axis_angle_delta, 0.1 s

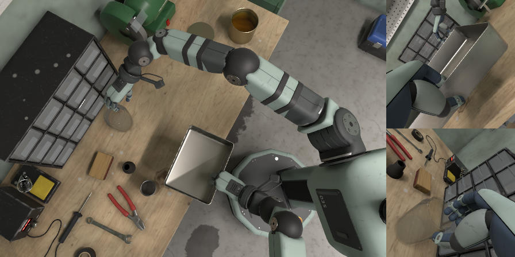R 612 -490 141, 16 7 -99, 88 44 17, 32, tips 12 17 104, 18 62 105, 3 62 106, -10 62 102. L 381 -183 139, 23 -25 -94, -64 69 -33, 0, tips 13 -30 104, 17 -40 105, 4 -40 103, -11 -38 102. Camera 474 -184 965, -7 -19 -98, -96 27 2

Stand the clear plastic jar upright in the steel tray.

right position: 0.0 0.0 0.0; gripper: 3.2; thumb: 0.0 0.0 0.0; index: 0.0 0.1 0.0; middle: 0.0 -0.1 0.0; ring: 0.0 0.0 0.0
left position: -0.4 0.8 -1.4; rotation: 0.03 0.04 1.00 2.9; thumb: 0.3 -2.5 -1.2; index: -0.1 1.6 -0.8; middle: 0.0 0.5 -0.3; ring: 0.1 0.4 -0.2
